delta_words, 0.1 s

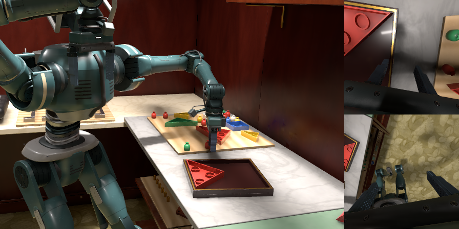R -203 201 1058, 0 100 0, -61 0 -79, 110. L 167 527 1467, 0 100 -2, -1 2 100, 58. Base. Camera 600, 1 27 96, 100 -3 0

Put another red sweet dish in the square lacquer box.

R right 0 tipaway 0 L right 14 away 67 ccw 13 B500500500
